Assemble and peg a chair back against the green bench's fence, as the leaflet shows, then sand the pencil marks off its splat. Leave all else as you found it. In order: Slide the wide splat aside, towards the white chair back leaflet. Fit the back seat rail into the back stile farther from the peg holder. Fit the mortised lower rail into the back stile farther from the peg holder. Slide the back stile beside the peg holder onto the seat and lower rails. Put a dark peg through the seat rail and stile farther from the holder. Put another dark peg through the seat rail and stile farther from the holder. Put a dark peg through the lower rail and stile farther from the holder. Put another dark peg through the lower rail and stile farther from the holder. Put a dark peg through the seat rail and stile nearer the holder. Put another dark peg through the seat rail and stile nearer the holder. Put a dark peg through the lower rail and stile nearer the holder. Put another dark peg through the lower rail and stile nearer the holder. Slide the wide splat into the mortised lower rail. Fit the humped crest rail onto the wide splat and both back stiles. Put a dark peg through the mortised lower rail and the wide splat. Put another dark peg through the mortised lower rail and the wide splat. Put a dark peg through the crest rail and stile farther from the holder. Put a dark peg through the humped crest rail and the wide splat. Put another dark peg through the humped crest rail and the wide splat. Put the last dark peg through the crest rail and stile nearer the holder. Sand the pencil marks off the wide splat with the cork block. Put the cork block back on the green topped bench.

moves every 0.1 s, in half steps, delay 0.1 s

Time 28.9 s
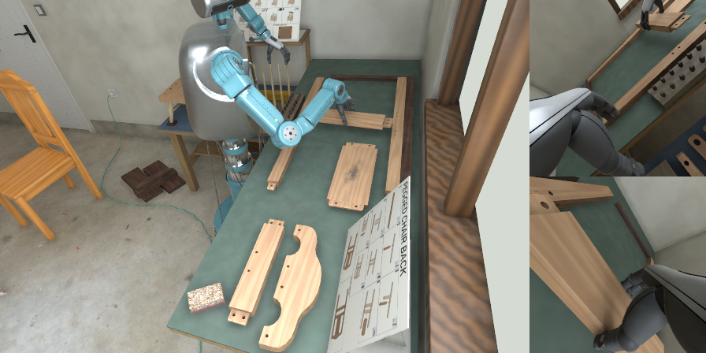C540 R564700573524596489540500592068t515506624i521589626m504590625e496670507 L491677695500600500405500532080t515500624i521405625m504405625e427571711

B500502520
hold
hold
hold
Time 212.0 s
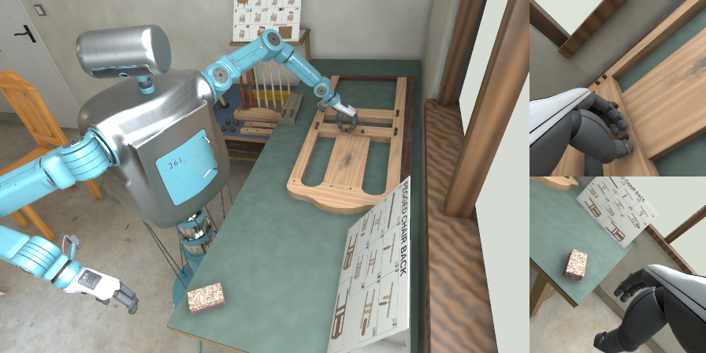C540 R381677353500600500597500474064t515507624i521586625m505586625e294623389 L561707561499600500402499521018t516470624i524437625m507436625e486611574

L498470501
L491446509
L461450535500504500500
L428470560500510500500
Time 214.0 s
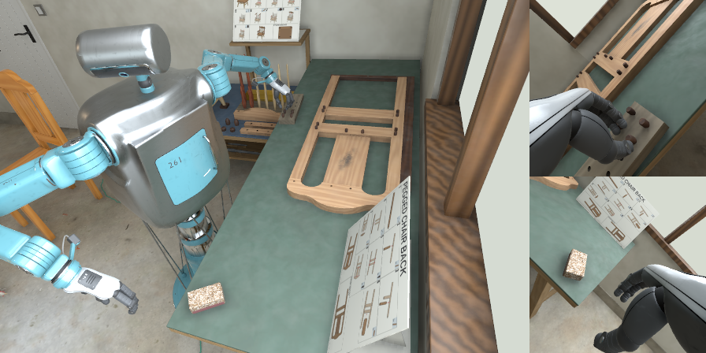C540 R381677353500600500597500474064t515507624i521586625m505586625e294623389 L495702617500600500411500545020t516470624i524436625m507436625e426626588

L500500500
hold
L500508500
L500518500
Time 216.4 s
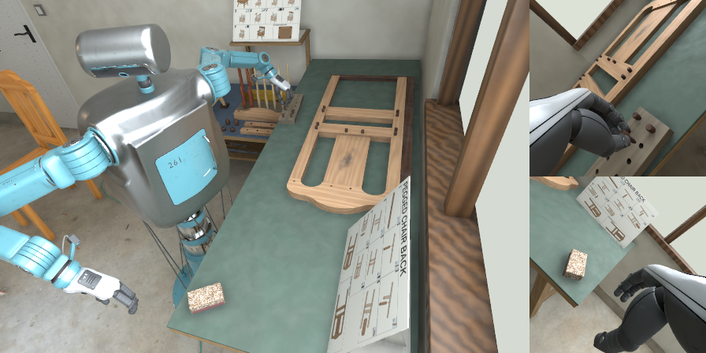C540 R381677353500600500597500474064t515507624i521586625m505586625e294623389 L496695616500600500411500545004t515461624i524441625m506444625e425623588

L591488421498496501500
L597496415500496500500
L596500411499496498500
L594500407499496498500e574466502
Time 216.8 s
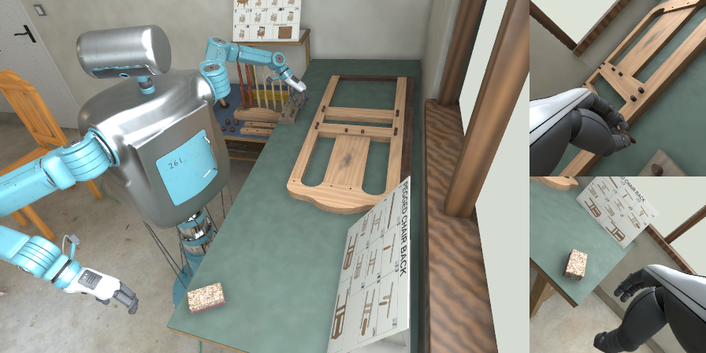C540 R381677353500600500597500474064t515507624i521586625m505586625e294623389 L515693599499600500410499543003t515461624i524441625m506445625e433615590

L592498404500496500500e581464497
L588498399502496499500e591464490
L584498397500496497500e597460481
L580500395499496498500e600460472
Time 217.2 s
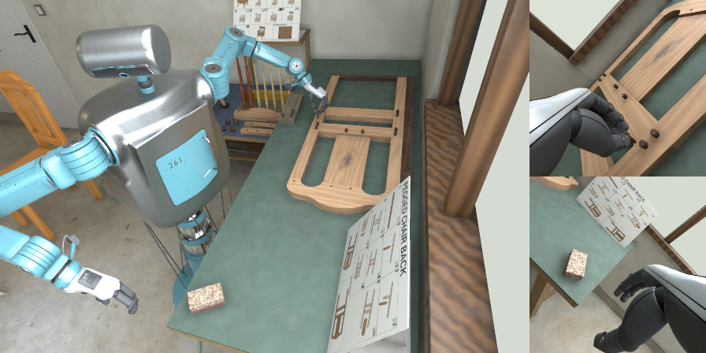C540 R381677353500600500597500474064t515507624i521586625m505586625e294623389 L535693578500600500408500540003t515461624i524441625m506445625e450608589

L576500396500496500500e601468463
L572500394500496500500e593478459
L565500394499496498500e586482455
L560500394499494498500e573502458
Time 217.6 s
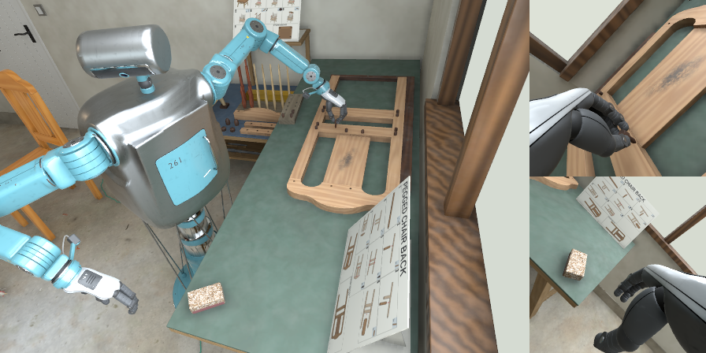C540 R381677353500600500597500474064t515507624i521586625m505586625e294623389 L550693556500600500407499538003t515461624i524441625m506445625e471601581

L557502389e558526467
L559498385499494498500
L557496382499494498500
L553496380500494500500
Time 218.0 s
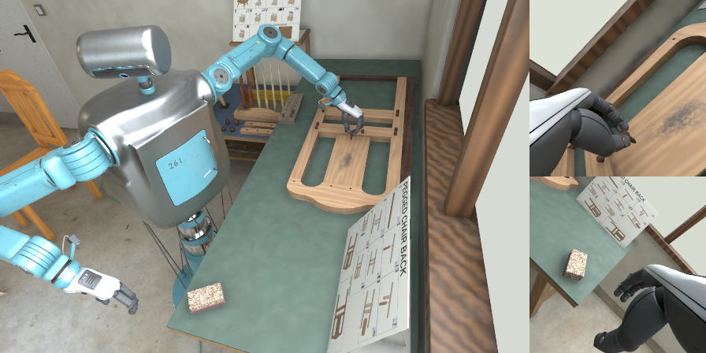C540 R381677353500600500597500474064t515507624i521586625m505586625e294624389 L562693531500600500406500534003t515461624i524441625m506445625e485606574

L547498379502496499500
L545498376500496497500
L540498372499496498500
L534500371500496500500
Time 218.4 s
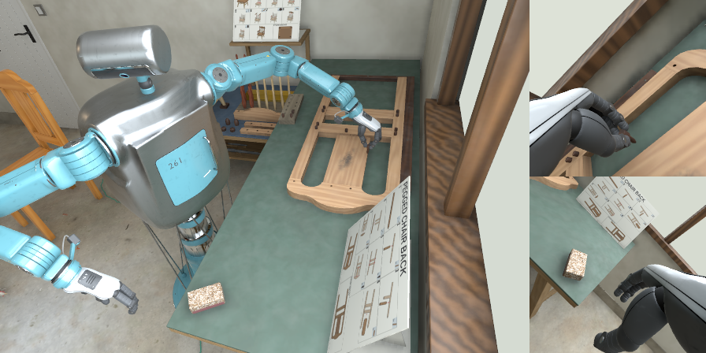C540 R381677353500600500597500474064t515507624i521586625m505586625e294624389 L572692505500600500405500531003t515461624i524441625m506445625e496623563

L530500372502496499500e546552402
L526498370500496497500e541540395
L523498372499496498500e535532390
L516502376500496500500
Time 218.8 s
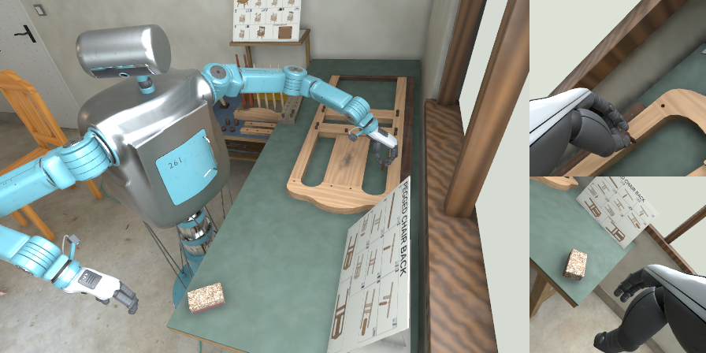C540 R381677353500600500597500474064t515507624i521586625m505586625e294623389 L578692477500600500404500528003t515461624i524441625m506445625e506635542

L512510399
L508526431500498497500t500487495m500505498
L505526465
L501514487
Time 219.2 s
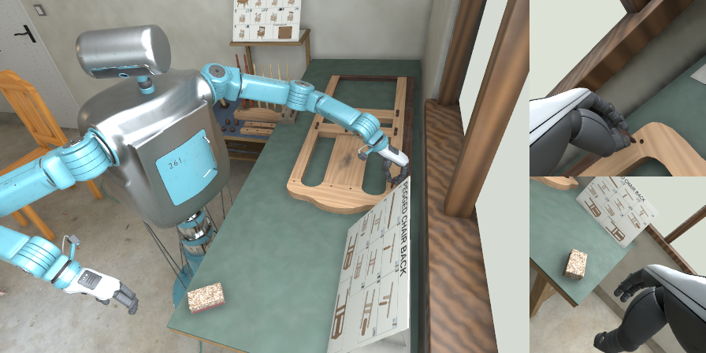C540 R381677353500600500597500474064t515507624i521586625m505586625e294623389 L580695458500600500403500526003t515461624i524441625m506445625e510640522

hold
hold
hold
L504508502
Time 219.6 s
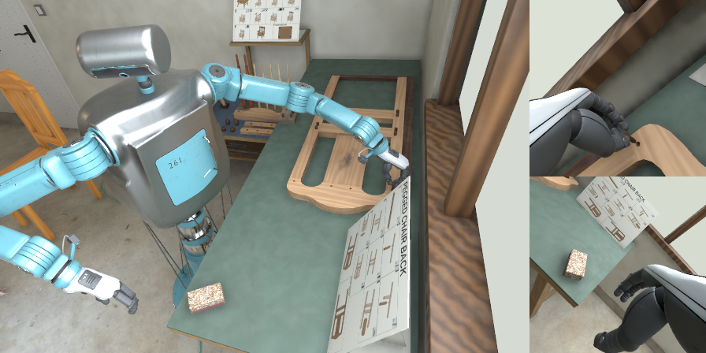C540 R381677353500600500597500474064t515507624i521586625m505586625e294623389 L580696458500600500403500526003t515461624i524441625m506444625e509640520

L505518504
L505522504
L502522503
L501524502
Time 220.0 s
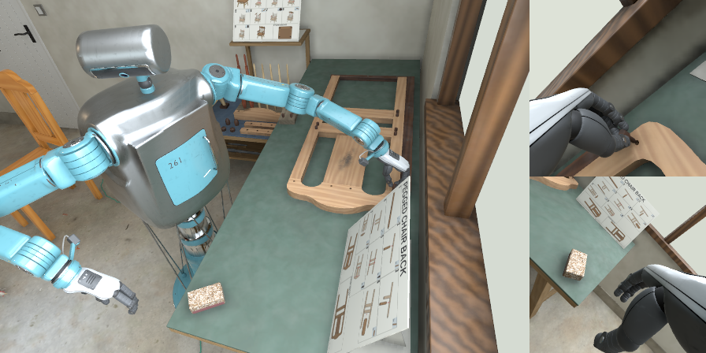C540 R381677353500600500597500474064t515507624i521586625m505586625e294623389 L581700459500600500403500526003t515461624i524441625m506444625e509641519

L500528500
L499530498
L499528498
L500518500
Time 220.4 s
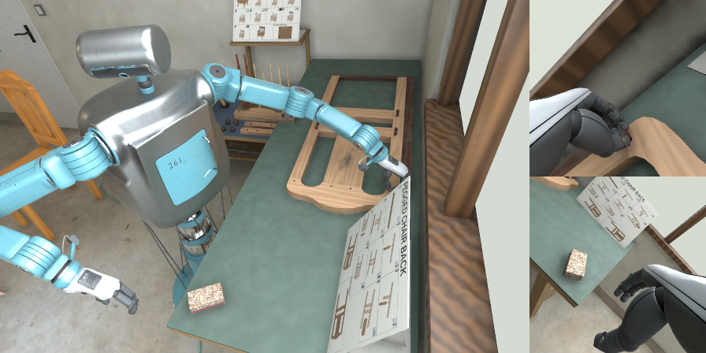C540 R381677353500600500597500474064t515507624i521586625m505586625e294623389 L581706458500600500403500526003t515461624i524441625m506444625e508644518

L500508500
hold
hold
Lt501490497i499506498m500504498
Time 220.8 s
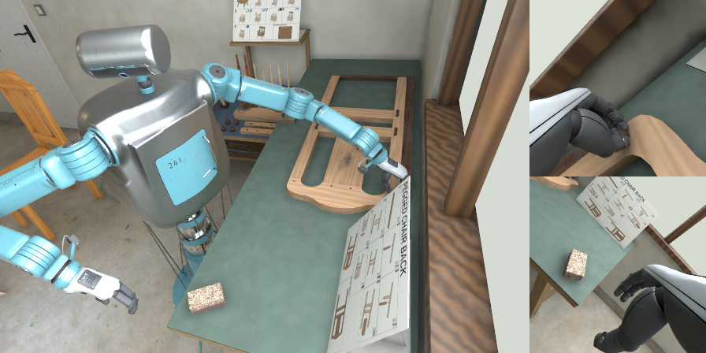C540 R381677353500600500597500474064t515507624i521586625m505586625e294623389 L581707458501600500404501526003t515461624i524442625m506445625e508645517

Lt500497499i500502499m500501499
Lt500501500i500499500m500499500
Li500498500m500498500
Lt500501499i500497500m500497500
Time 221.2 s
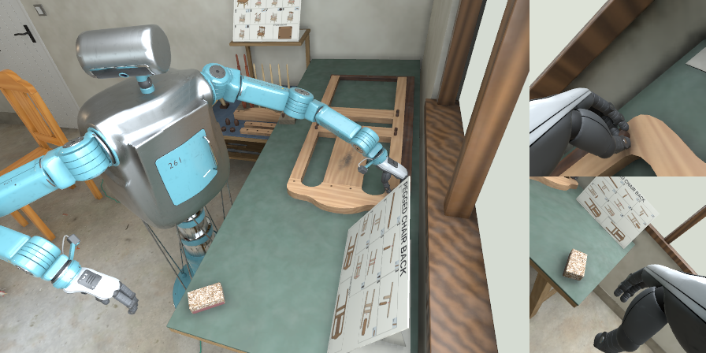C540 R381677353500600500597500474064t515507624i521586625m505586625e294623389 L581707458501600500403501526006t514464624i524441625m506444624e508645517

Lt500501499i500497500m500497500
Lt500506499i500494500m500493500
Lt501507500i500496500
Lt501507501m500495501
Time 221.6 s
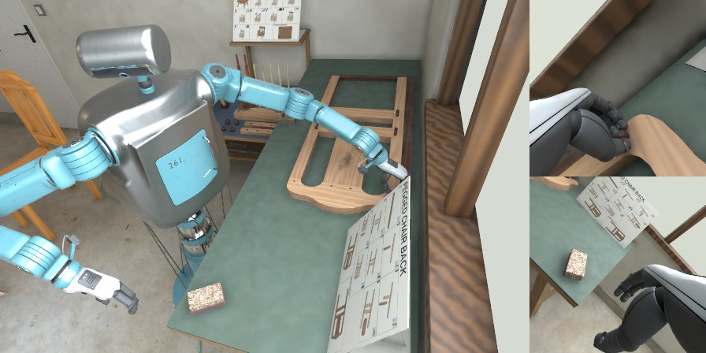C540 R381677353500600500597500474064t515507624i521586625m505586625e294623389 L581707458500600500404500526014t514467623i524437625m506439624e508645517

Lt501503501
L500494500
L500468503
L495444513
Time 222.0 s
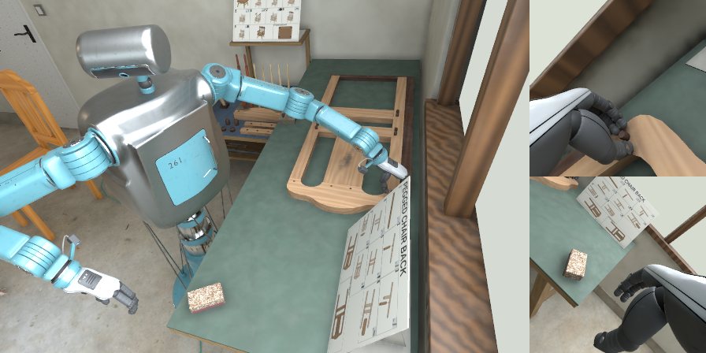C540 R381677353500600500597500474064t515507624i521586625m505586625e294623389 L581706458500600500403500526021t515471624i524435625m506436625e508645517

L476450549
L454474588e488472616
L444492612
L442500619500502503500
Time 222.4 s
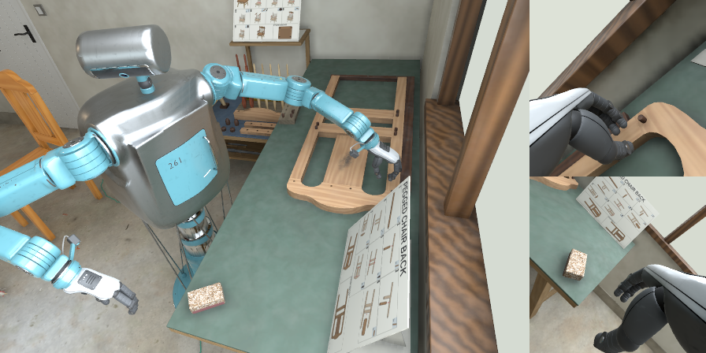C540 R381677353500600500597500474064t515507624i521586625m505586625e294623389 L575698471501600500403501526021t515471624i524435625m506436625e507640532

L440500620
L438500621
L438500621
L440500620500502503500
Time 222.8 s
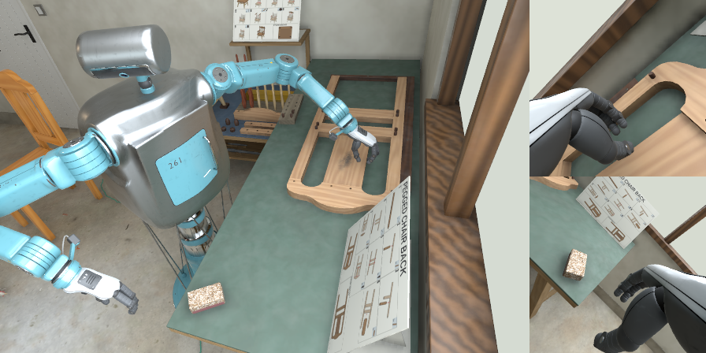C540 R381677353500600500597500474064t515507624i521586625m505586625e294623390 L563698497501600500404501527021t515471624i524435625m506436625e499629558

L440500620
L440502620
L440500620
L440500620501502502500e442428533
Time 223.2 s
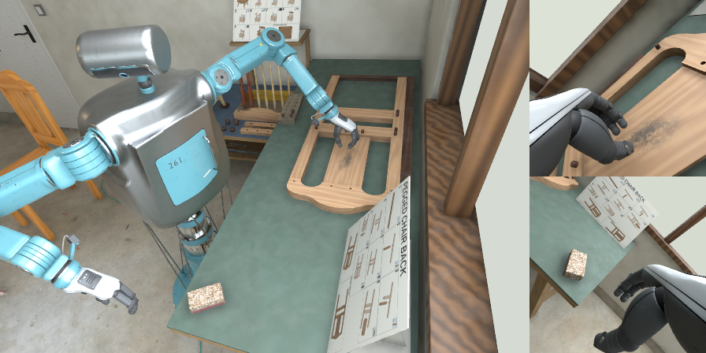C540 R381677353500600500597500474064t515507624i521586625m505586625e294623390 L550698522501600500404501528021t515471624i524435625m506436625e488609572

L439500618e439444531
L439500618
L440502620
L440502620
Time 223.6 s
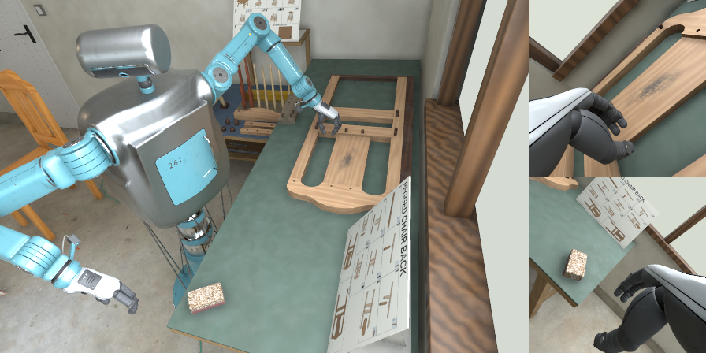C540 R381677353500600500597500474064t515507624i521586625m505586625e294623389 L538697548500600500404500529021t515471624i524435625m506436625e475596579

L440502620
L440500620501502502500
L440500620
L440500620500502500500
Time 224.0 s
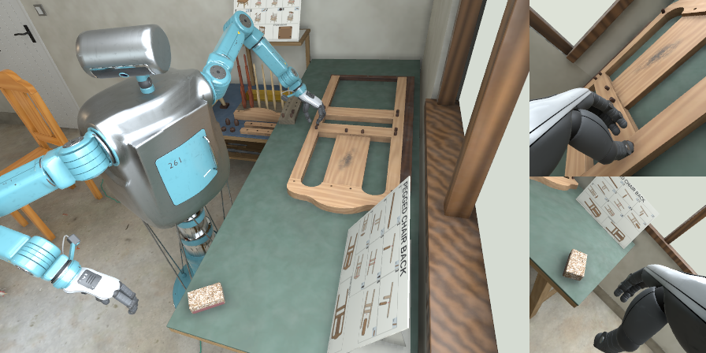C540 R381677353500600500597500474064t515507624i521586625m505586625e294623389 L525697573500600500404500530021t515471624i524435625m506436625e459594584

L442500619
L440500617
L444500615
L448502607501502502500
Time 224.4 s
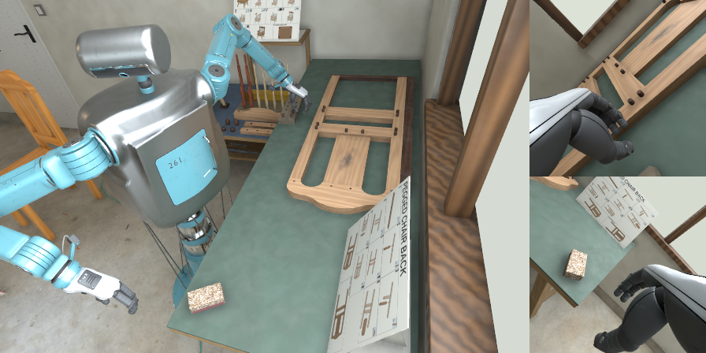C540 R381677353500600500597500474064t515507624i521586625m505586625e294623389 L512697599500600500405500530021t515471624i524435625m506436625e449596587

L461516581
L474530550
L487524524
L497510507
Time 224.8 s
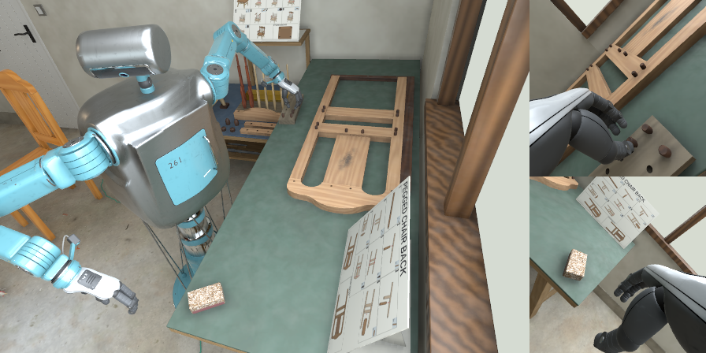C540 R381677353500600500597500474064t515507624i521586625m505586625e294623389 L505701614500600500405500531021t515471624i524435625m506436625e447603589

hold
hold
L500510500
L500520500
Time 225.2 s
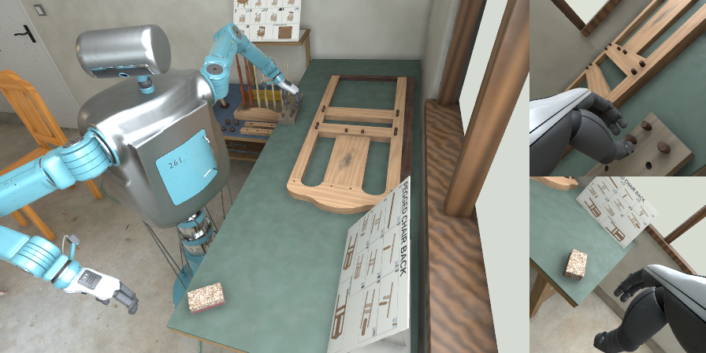C540 R381677353500600500597500474064t515507624i521586625m505586625e294623389 L505702614500600500405500531021t515471624i524435625m506436625e447604589

L500524500
L500522500t500497500i500502500m500503500
L500514500t500494500i500504500m500505500
Lm500505500
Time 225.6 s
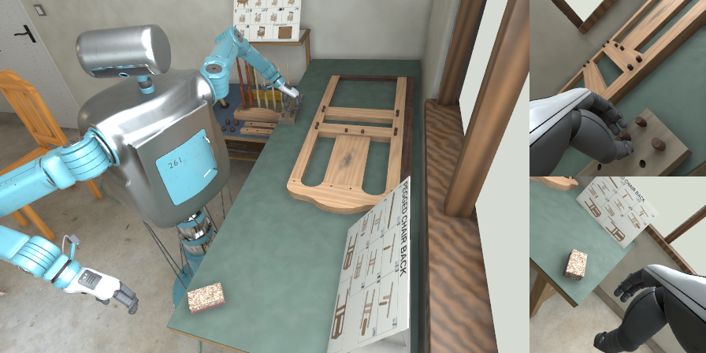C540 R381677353500600500597500474064t515507624i521586625m505586625e294623389 L505707614500600500405500531019t515470624i524436625m506437625e448608589

Lt500495500i500504500m500505500
Lt500495500i500504500m500505500
Lt500496500i500504500m500505500
Lt500495500i500504500m500506500
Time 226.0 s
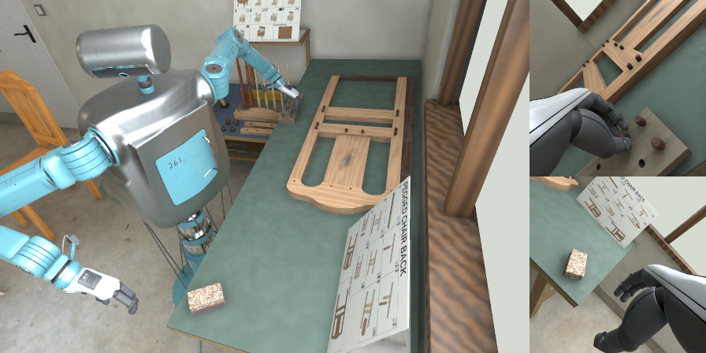C540 R381677353500600500597500474064t515507624i521586625m505586625e294623389 L505707614500600500405500531007t515464625i524441625m506443626e448608589

Lt500497499i499501500m500501499
Lt500491497i499503499m500503498
Lt501485494i498505497m500505496
L500498500t501484494i498507497m500507496
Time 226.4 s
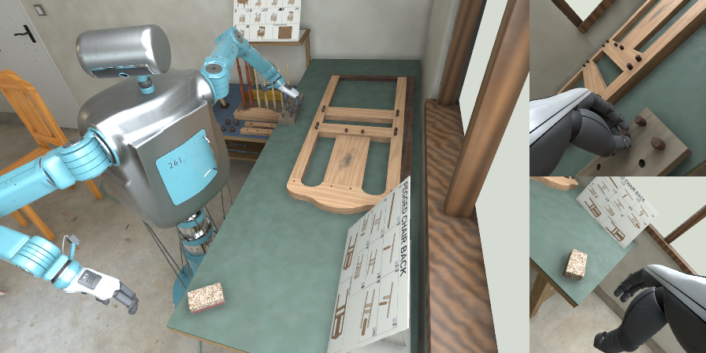C540 R381677353500600500597500474064t515507624i521586625m505586625e294623389 L505707614500600500405500531005t515463624i524441626m506444625e448608589

L500482500i498509497m499508496
L500462500
L502446499
L507440493m500506497e490452492
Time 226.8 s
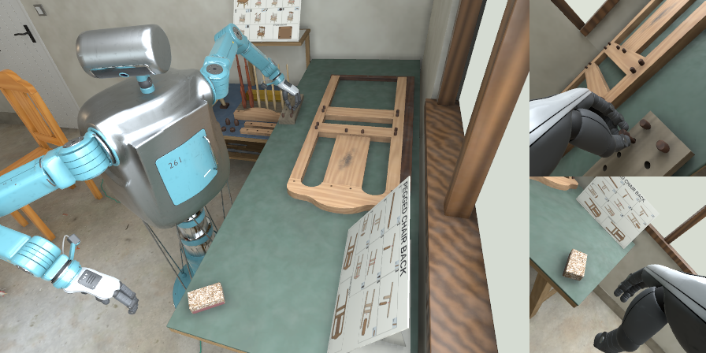C540 R381677353500600500597500474064t515507624i521586625m505586625e294623389 L505701614500600500405500531002t515461624i524441625m506447624e448605589

L532454463i498510496m501502499e504458492
L562474432
L581492409
L584498400
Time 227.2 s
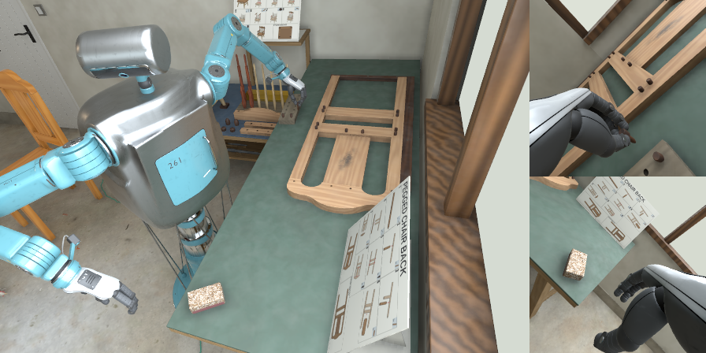C540 R381677353500600500597500474064t515507624i521586625m505586625e294623389 L514693604500600500405499531001t516461624i524441625m506449623e449595587

L580500395
L575500391
L570500387
L566500385
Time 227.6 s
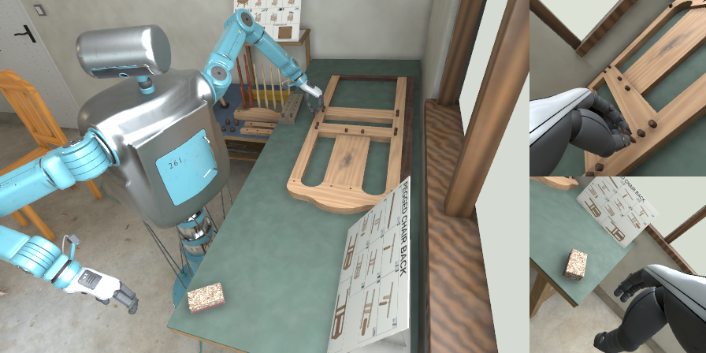C540 R381677353500600500597500474064t515507624i521586625m505586625e294623389 L530693581499600500405499531001t516461624i524441625m506449623e461592583

L560498383i498511496m500501500
L554498382
L549498378
L544500374
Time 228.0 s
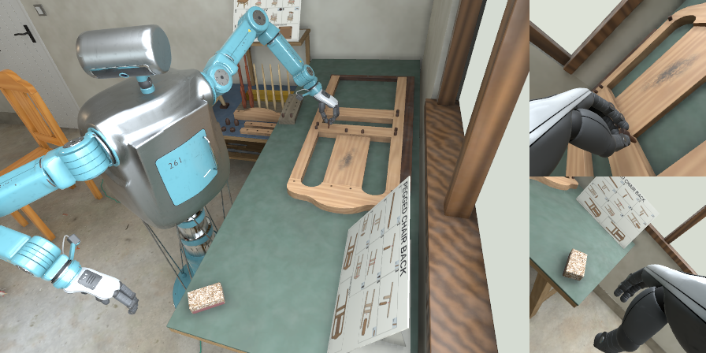C540 R381677353500600500597500474064t515507624i521586625m505586625e294623389 L542693556499600500405499531001t516460624i525441625m506448624e474590577

L537500372
L532498371
L525498368499500498500e553520461
L518498373
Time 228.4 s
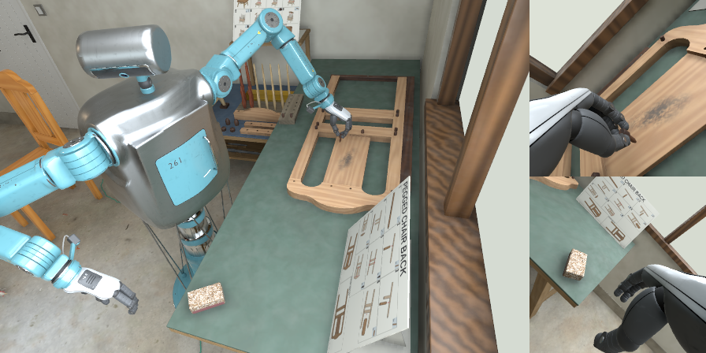C540 R381677353500600500597500474064t515507624i521586625m505586625e294623389 L550693529499600501405499531001t516460624i525441625m506448624e487591568

L510498403
L506498435
L504498451e506548508
L504498453e498566518
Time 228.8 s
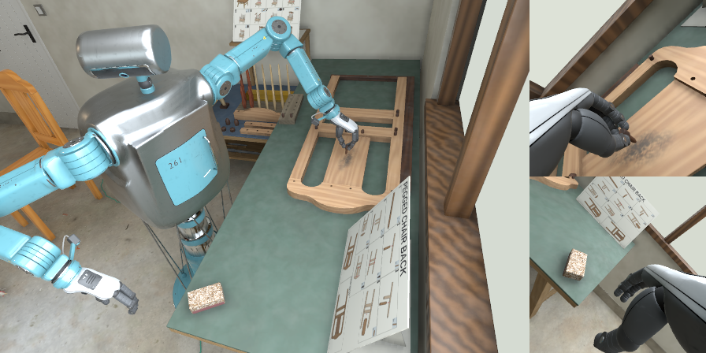C540 R381677353500600500597500474064t515507624i521586625m505586625e294623389 L551693510500600501405499531001t516460624i525441625m506448624e494597563

L504498461499498498500e486596532
L502500457e474650526
L499500435e478680496
L495502413500502500500
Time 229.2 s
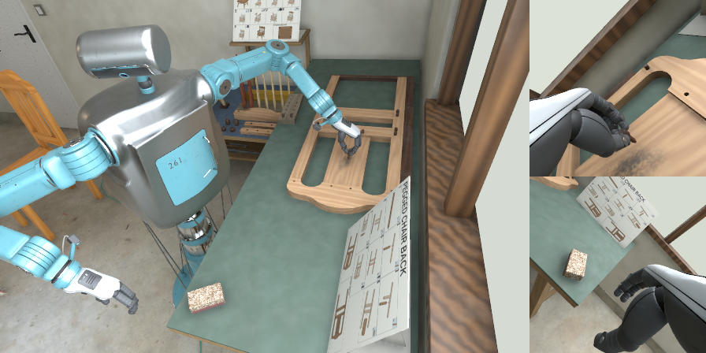C540 R381677353500600500597500475064t515507624i521586625m505586625e294623389 L552693501500600500404500529001t516460624i525441625m506448624e492619568

L492502401
L489500390i497512496m500501500
L486504393500500500500
L489518418
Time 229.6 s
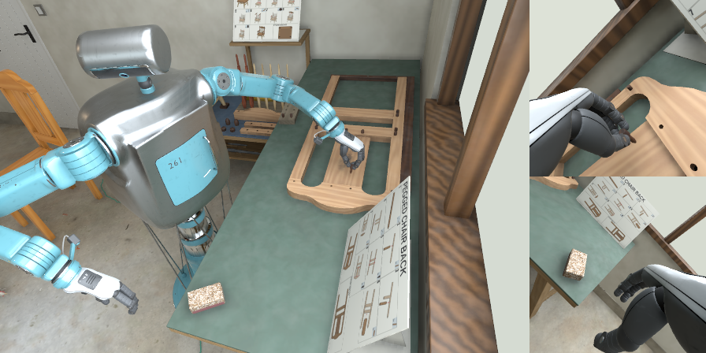C540 R381677353500600500597500474064t515507624i521586625m505586625e294623389 L550693479500600500405500530001t515460624i525441625m506448624e493647555

L493528451
L495520479
hold
hold
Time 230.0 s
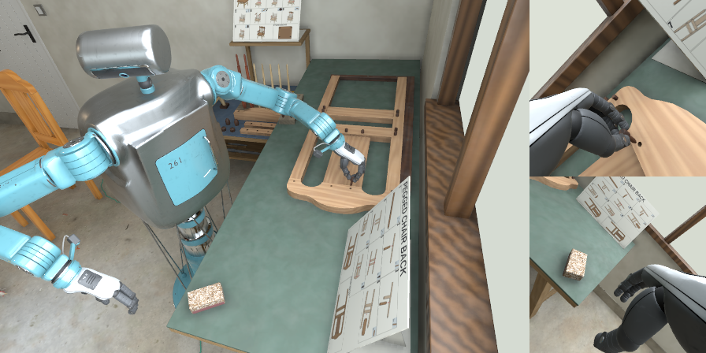C540 R381677353500600500597500474064t515507624i521586625m505586625e294623389 L548697470500600500405499530001t515460624i525441625m506448624e494656544

L501508502
L501518502
L500522500
L500520500m500500501
